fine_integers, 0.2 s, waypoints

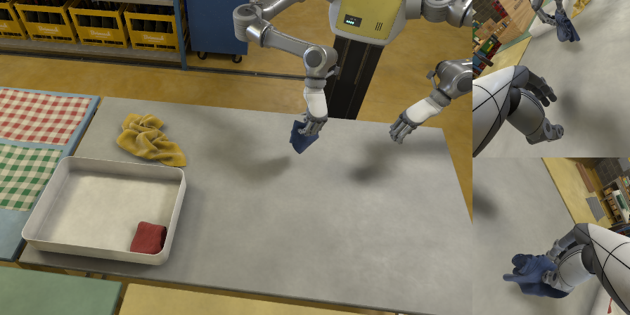R 697 -55 195, 2 -26 -96, 78 61 -15, 8, tips 16 38 135, 26 62 135, 6 62 136, -12 59 132. L 570 245 175, -1 -1 -100, -76 65 0, 44, tips 14 -21 134, 25 -81 135, 7 -81 135, -11 -82 131. Base. Camera 1540 46 1065, -57 -24 -79, -40 92 1
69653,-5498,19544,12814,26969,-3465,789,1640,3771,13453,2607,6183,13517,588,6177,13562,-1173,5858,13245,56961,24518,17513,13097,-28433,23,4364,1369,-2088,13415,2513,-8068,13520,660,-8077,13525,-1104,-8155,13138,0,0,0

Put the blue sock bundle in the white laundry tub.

70125,-6252,20960,14154,26059,-3627,0,2144,7383,11731,2223,4303,12723,554,5025,13041,-1170,5608,13156,56951,24512,17532,13099,-28439,8,4422,1318,-2024,13351,2493,-8110,13492,624,-8101,13483,-1103,-8159,13135,-2,19,0
